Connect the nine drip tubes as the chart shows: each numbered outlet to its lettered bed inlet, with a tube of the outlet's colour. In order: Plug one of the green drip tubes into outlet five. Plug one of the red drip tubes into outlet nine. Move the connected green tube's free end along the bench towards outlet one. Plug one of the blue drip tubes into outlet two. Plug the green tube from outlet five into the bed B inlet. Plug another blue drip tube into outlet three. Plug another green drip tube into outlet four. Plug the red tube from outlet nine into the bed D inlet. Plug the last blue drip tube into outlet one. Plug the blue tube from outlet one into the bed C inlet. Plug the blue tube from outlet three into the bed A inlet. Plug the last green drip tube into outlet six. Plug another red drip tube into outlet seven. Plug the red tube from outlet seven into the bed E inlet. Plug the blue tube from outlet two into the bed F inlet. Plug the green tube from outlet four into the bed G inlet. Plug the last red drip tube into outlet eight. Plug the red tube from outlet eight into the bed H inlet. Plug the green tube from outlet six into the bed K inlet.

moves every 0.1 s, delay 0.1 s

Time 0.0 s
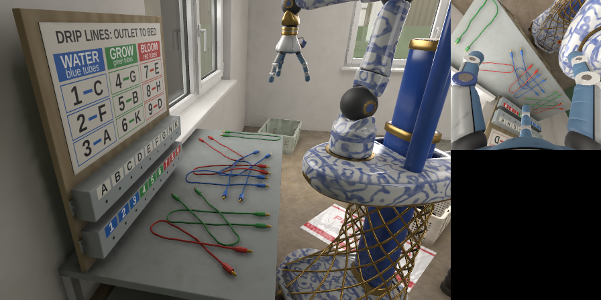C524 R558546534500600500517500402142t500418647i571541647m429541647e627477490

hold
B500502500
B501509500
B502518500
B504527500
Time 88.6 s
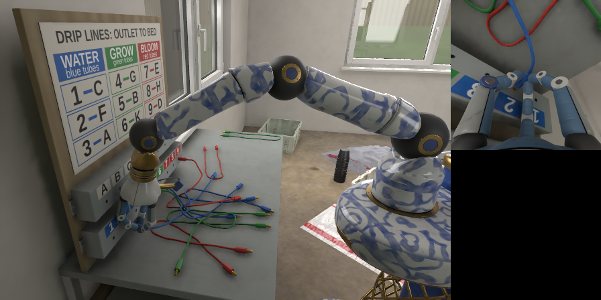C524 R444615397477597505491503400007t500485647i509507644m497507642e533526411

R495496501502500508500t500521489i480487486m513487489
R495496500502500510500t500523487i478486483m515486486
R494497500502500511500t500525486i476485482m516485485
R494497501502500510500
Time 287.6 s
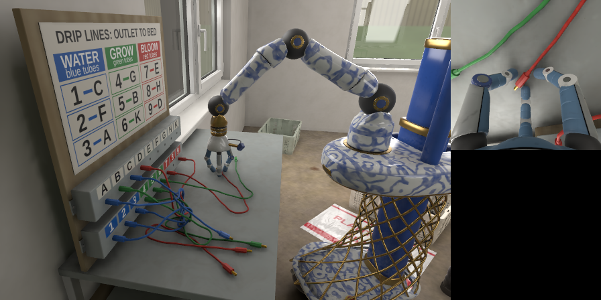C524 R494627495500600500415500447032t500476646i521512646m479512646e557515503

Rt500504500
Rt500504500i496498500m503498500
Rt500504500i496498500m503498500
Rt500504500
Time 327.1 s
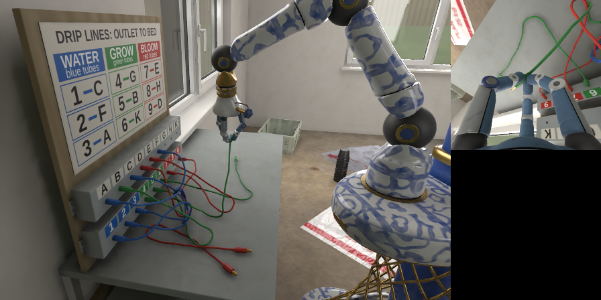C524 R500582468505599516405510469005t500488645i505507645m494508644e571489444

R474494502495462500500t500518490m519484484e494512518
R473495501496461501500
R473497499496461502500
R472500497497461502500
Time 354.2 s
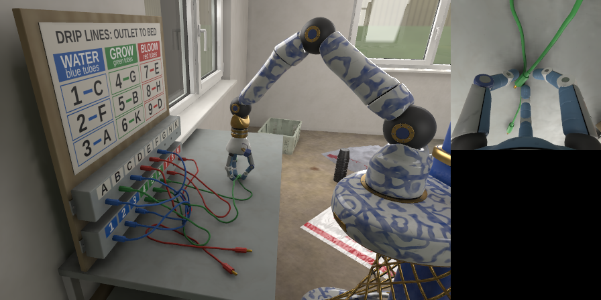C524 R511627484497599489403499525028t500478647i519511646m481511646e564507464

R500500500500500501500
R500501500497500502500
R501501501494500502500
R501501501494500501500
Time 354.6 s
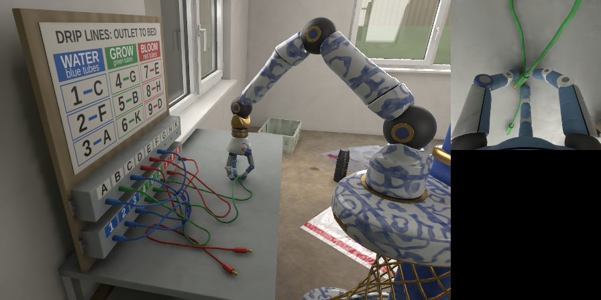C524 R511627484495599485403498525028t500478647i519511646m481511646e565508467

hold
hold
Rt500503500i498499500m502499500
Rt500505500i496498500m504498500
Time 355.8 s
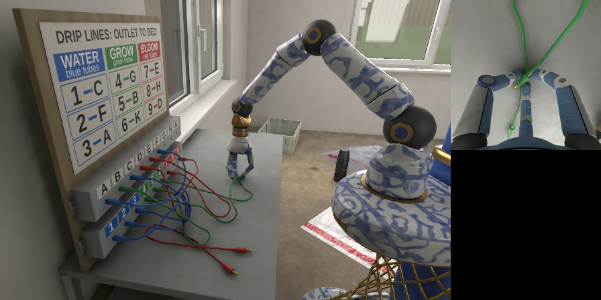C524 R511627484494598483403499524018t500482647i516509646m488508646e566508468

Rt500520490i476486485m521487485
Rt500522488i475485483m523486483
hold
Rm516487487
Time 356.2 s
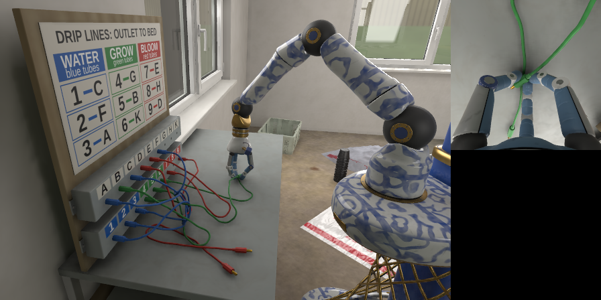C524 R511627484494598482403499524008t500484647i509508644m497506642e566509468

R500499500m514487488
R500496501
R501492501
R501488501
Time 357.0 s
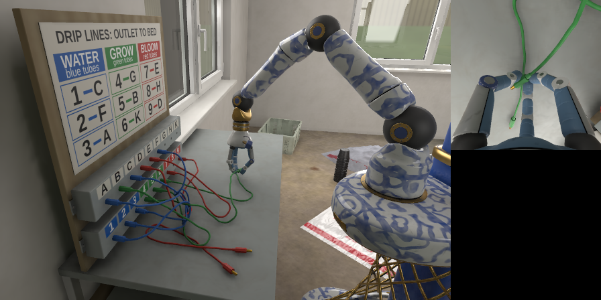C524 R511621485494598483403499524008t500484647i509508644m497506641e568505467

hold
hold
R500494501
R500487501
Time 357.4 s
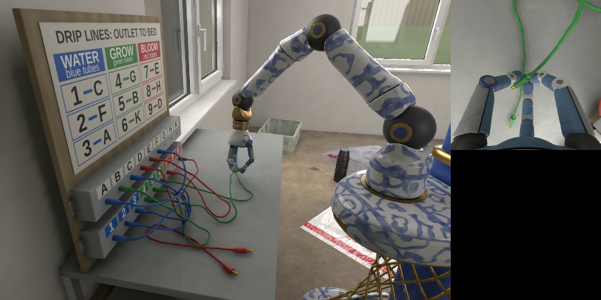C524 R511620485494598482403499524008t500484647i509508644m497506641e568505466

R498484499501498501500
R497483497501494502500
R496481496501491502500
R496480495502488503500
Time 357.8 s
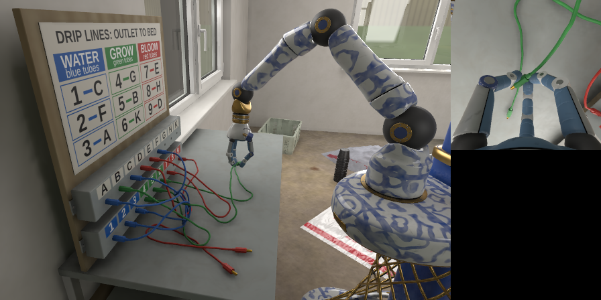C524 R510612484494598483402496517008t500484647i509508644m497506641e571501464

R495478495503485504500e510490496
R494478494503483504500
R492477493504480504500
R490477492505478505500
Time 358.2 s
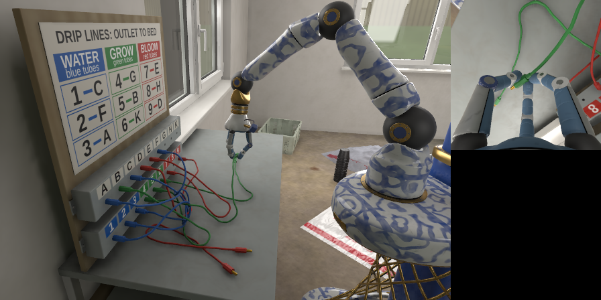C524 R508603481492599487401490491008t500484647i509508644m497506641e574496461

R488477491505475505500
R485477490505473505500
R483478488507470505500
R481478487508468506500
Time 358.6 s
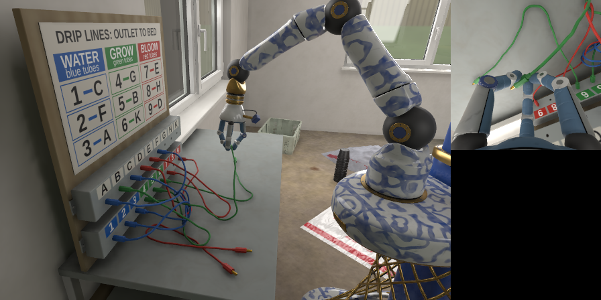C524 R501593477489599492414486452008t500484647i509508644m497506641e576493458

R479478486508466506500
R476479485509464505500
R472481485510464504500
R469483485510464504500
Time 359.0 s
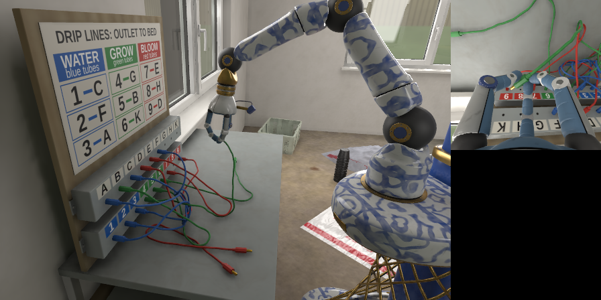C524 R491584471484599498451491413008t500484647i509508644m497506641e574493456

R466488486509465503500
R464493487509469503500
R465501490508474502500
R467508493507480502500
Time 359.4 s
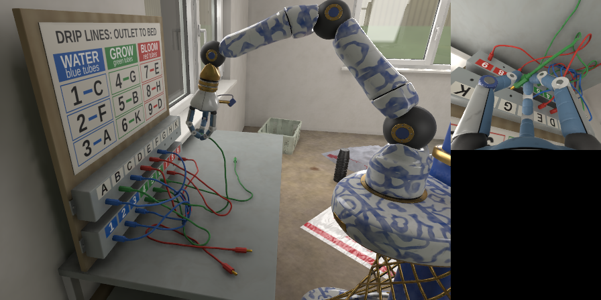C524 R476581466481598503496502400008t500484647i509508644m497506641e566499455

R469514496504490502500
R471517498501497501500
R479518500
R487516501
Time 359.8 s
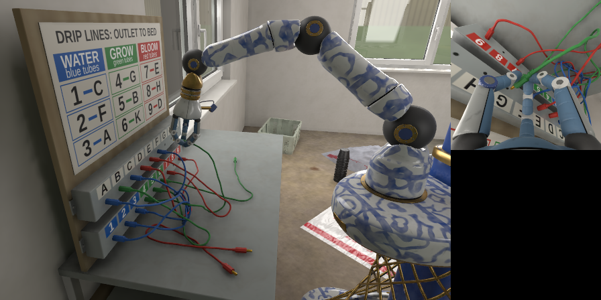C524 R464588465480598504506505400008t500484647i509508644m497506641e555509455

R495509501
R499503501
hold
R500499500
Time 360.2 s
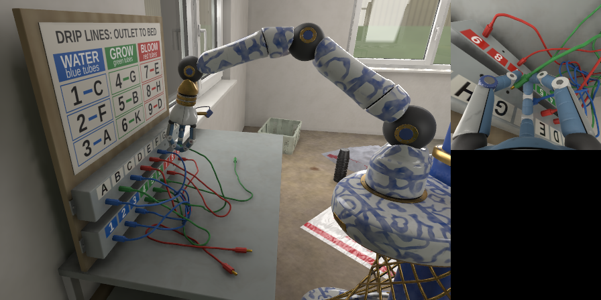C524 R462590465479598504505505400008t500484647i509508644m497506641e554511455

R499499500
R494499501
R490498501500499499500
R490500501
R493501501
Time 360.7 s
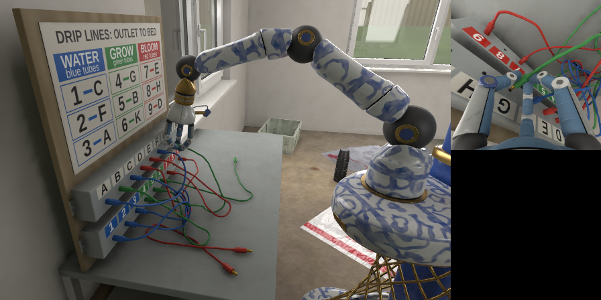C524 R459590466480598504506505400008t500484647i509508644m497506641e551514455

R496500501
R497499500
hold
hold
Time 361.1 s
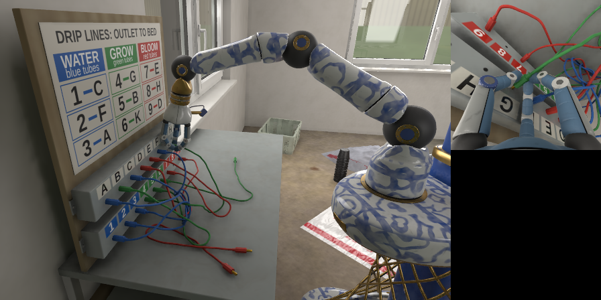C524 R458590466481598504506505400008t500484647i509508644m497506641e550515454

hold
R498498501t500524487i478484483m515486487
R497498501501500501500
R496498501501500504500t500524486i477484482
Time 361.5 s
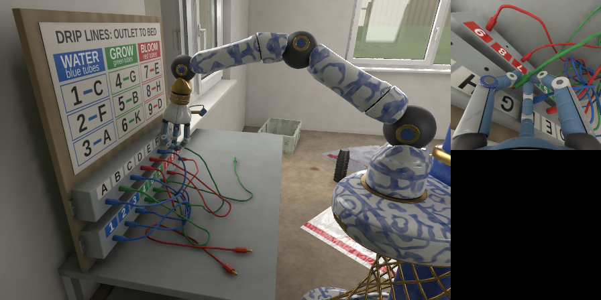C524 R458590466480598504506506400008t500484647i510508644m498506641e549516454

R495497500501500506500
R494497499502499509500
R493499498502499511500
R494499499502500510500e511489505
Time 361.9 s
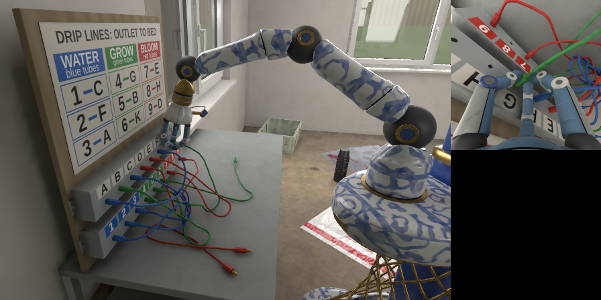C524 R456589467469595507505509401006t500484647i509507644m499506641e554511455

R494499499502500509500e509492504
Re505495501
R495498499500499503500
hold
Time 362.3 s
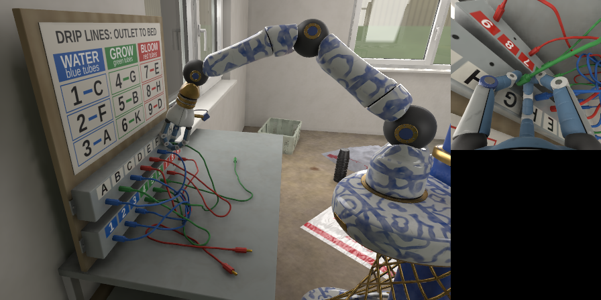C524 R455589467463592509504511401006t500484647i508506644m498506641e556508456

hold
hold
hold
hold
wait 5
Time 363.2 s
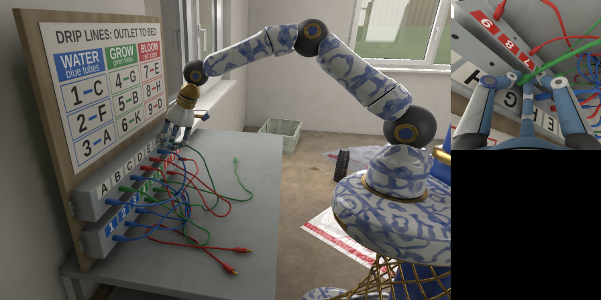C524 R455589467462592508504511401006t500484647i508506644m498506641e556508456

hold
hold
hold
R494498499501499504500
R493498498502499508500m514485488
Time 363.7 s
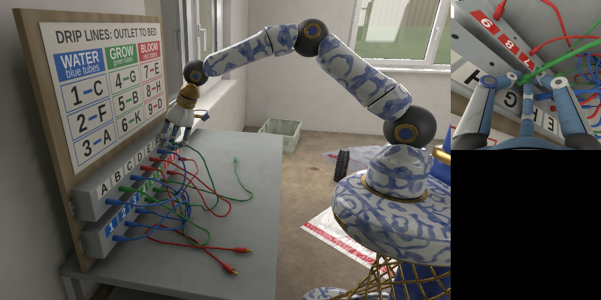C524 R455589467462592508504511401006t500484646i508506644m498506641e557508456

Rm513485488
R494498498500499503500m515486487
hold
hold
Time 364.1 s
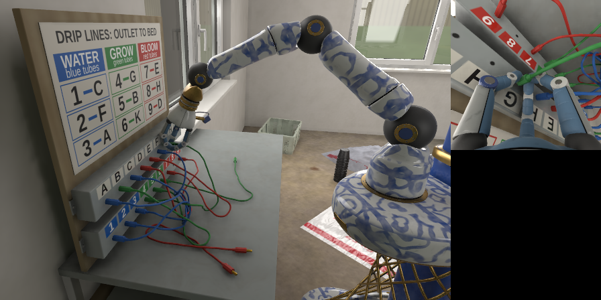C524 R455589467457590510503512401006t500484646i509506644m499507641e558506456

R492497498501499503500
R490497498501499505500
hold
hold
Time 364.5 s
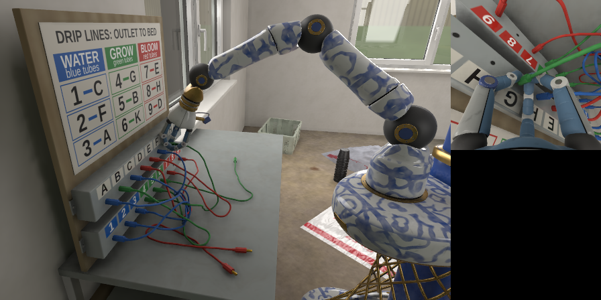C524 R454589467454588510503513401006t500484646i509505644m500507640e558505456

hold
R490497498
R488498498
hold
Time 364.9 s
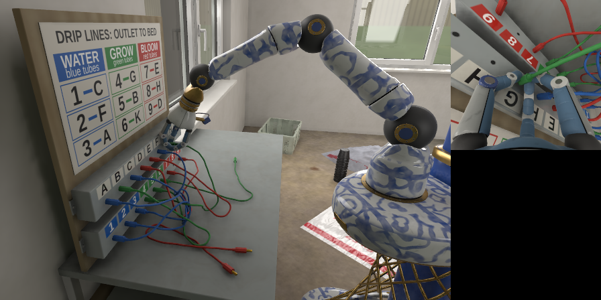C524 R454590467454588510502513401007t500484646i510505644m501507640e558506456

R490497498
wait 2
R496497497
R500497496t500518491i482490488m510490492
R501498496t500507497i493496496m504496497
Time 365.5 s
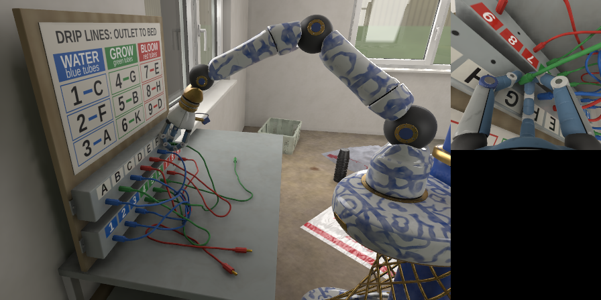C524 R454589467453588510502513401007t500484646i510505644m501507640e559505455

Rt500500499i501500500m500501500
Rt500500499i501501500m500501500
R499498498t500500499i501501500m500501500
hold
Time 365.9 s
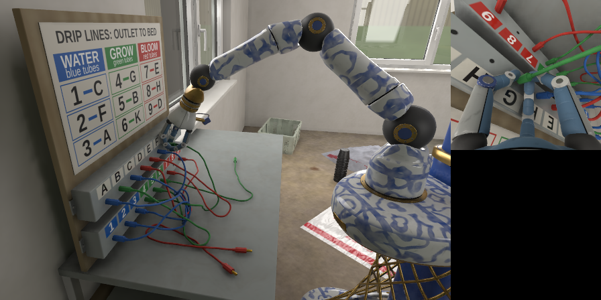C524 R454589466453588510503513401012t500480647i512506645m499508641e559505455

R501498499500499500500t500502499
R508498499502496500500t500503499
R516497499504493501500t500504498
R521497500505492501500i499499499
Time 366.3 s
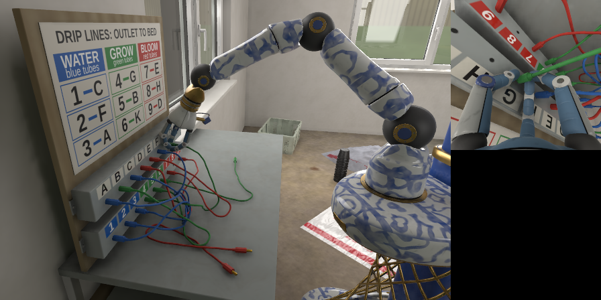C524 R456589466452587510507515401013t500480647i513507645m499508641e562502456

R521497501505492500500t500504498
R513499501t500503499i499498499
R505499500m499500500
Rt500500501i501499500m493501503
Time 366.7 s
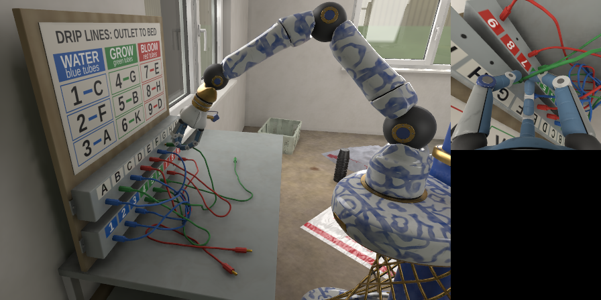C524 R463588466451586510515521403010t500484645i512507645m499508641e566498456

Rt500499501i502500500m490502504
Rt500498501i503501501m489501504
Ri504502501m492500503
R500500501t500504500i499499501m498497502
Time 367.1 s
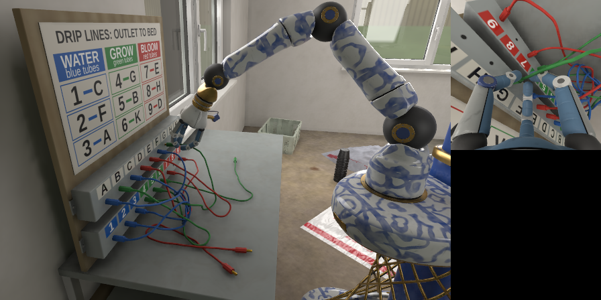C524 R463588466451587510515520403015t500483646i513508645m489509645e566498456

R499500502
Rt500505500i497498501m502498501
Rt500504500i496497500m503498500
R498500500t500502499i496498498m503498499
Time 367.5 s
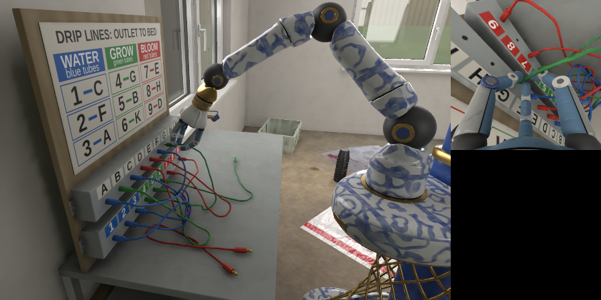C524 R463588467451587510515520403012t500487647i513508647m488507647e566499456

R495501499t500512494i485491491m514492492
R493501499500499500500t500518490i477486484m522487485
R492500499t500521488i475484481m524485481
R491500499t500522486i474484479m524483479
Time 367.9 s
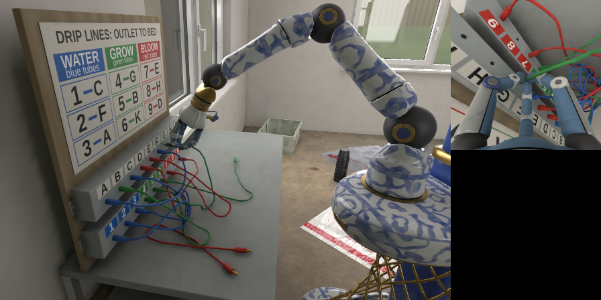C524 R461588467451587510516520403003t500490645i508506645m495506644e565500456

R489501498t500522486i474484479m524483479
R487501497
R486501498
R486501498
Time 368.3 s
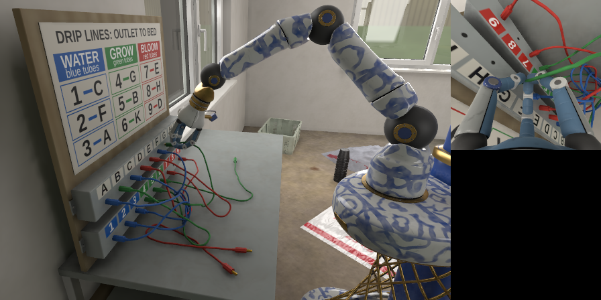C524 R461588467452587511515520403001t500491645i508506644m497507643e564501456

hold
hold
R485502496
R484502495
R486502495
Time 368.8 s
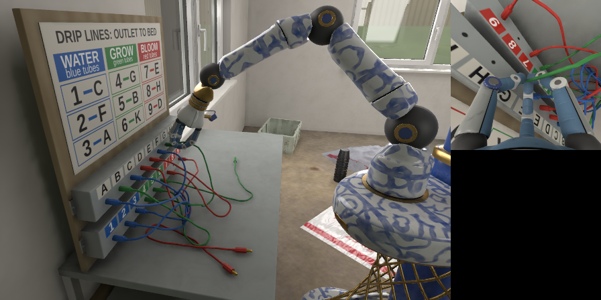C524 R460588466452587511515520403001t500491645i508506644m497507643e563501456

R486500495t500519488i477485483m519484483
R486500497t500515491i481488487m514486487
R486500498t500512494i486490492m510489492
R486501500t500507497i491493496m505492496
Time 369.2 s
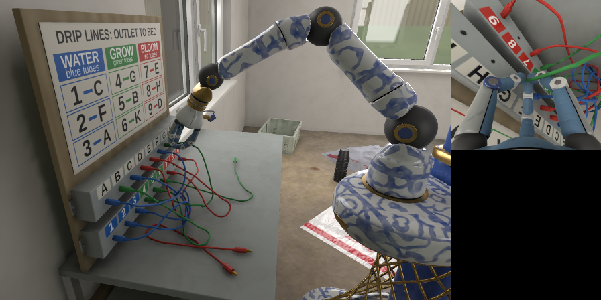C524 R460588466452587511515520403002t500491645i508506644m497507643e563501456

R486501500t500503499i496496499m500495499
R486501499
R486501497t500502499m499494499
R486500496i494494497m500493499
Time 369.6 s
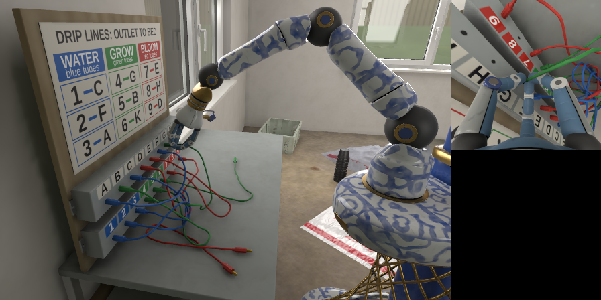C524 R460588467452587511515520403004t500492644i509508646m497509644e563501456

Rt500503499i493493496m501492498
R486500497t500504499i492493495m502492498
Rt500505498i491492494m503491497
R487500497t500506497i490491493m504491496
R493500495t500507497i489491493m505490495
R499500494m506490495
R500500494t500503498i493494495m503495497
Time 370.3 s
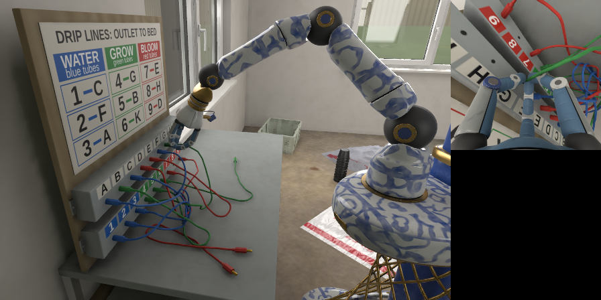C524 R460588466452587511515521403003t500491645i509507646m496508644e564500455

Rt500496500i501499499m494500501
R498500496t500491502i507502501m489503503
Rt500491502i508503501m487503503
Rt500492502i508503501m491502502
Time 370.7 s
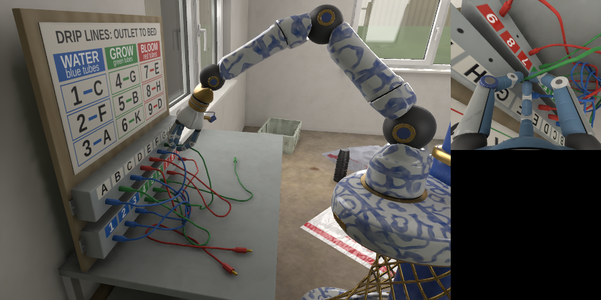C524 R460588465451587510516520403015t500484646i513508646m488509646e564500455

Rt500494502i506502501
Rt500496501i504501500
R500500500
hold
Rt500502499
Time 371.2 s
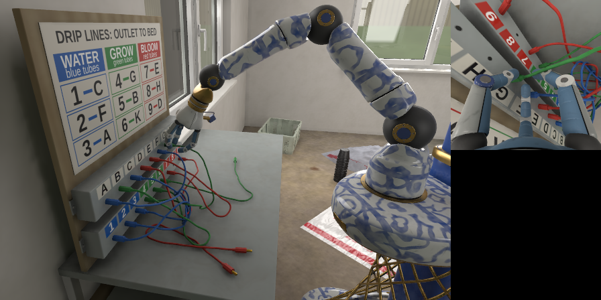C524 R460588465451587510516520403025t500479647i519510646m483509646e564500455

Rt500503499
Ri500499500
R501498500t500497500i504502500m496502500
R502491499t500496500i505503500m496503500
R505484497500501500500t500496500
R510481495497505500500
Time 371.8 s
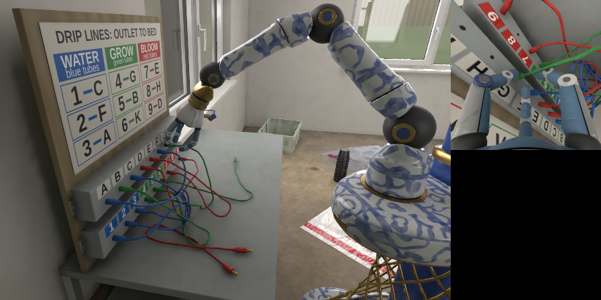C524 R461585465451587510515520403033t500476647i523513647m480512646e566498455

R515481492494509499500
R522483489491516499500i499499500
R528484486487523498500i498499500
R531486484484529498500
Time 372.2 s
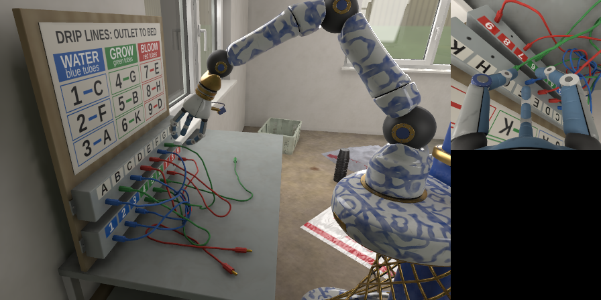C524 R470577460454588510493507401034t500476646i523513647m479512646e573490449

R531490482483533497500
R528495479483535496500
R524498477483535496500
R521502476484535496500
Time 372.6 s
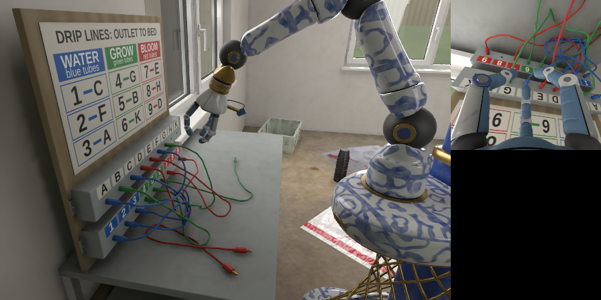C524 R482575451462592508445485418033t500476646i522512646m479512646e580484440

R518504475485536496500
R515506475486536496500
R512508475487536496500
R512509475488537496500
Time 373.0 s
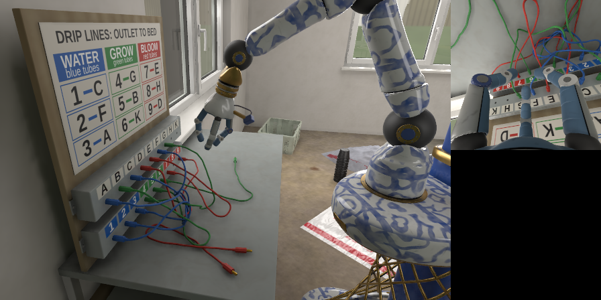C524 R489578440470595507411475462033t500475646i522512646m479512646e580482433

R511509475488537496500
R510509475489537496500
R510510475490537495500e495502492
R511510474491537495500e495502492
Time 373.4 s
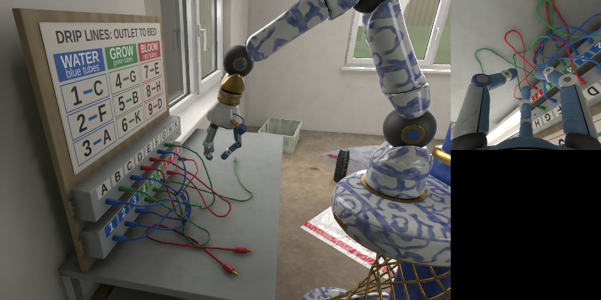C524 R494582429479598505404478518033t500475646i522512646m479512646e578482428

R511510474492538495500
R511510473493538496500
R511510473493538495500
R512511472494538495500
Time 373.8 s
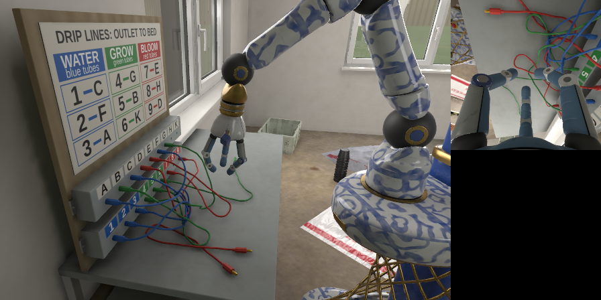C524 R499586418488599503428489569033t500475646i522512646m479512646e576483423

R512512470495539495500
R513515469496538495500
R513518469497536495500
R511520473498530496500
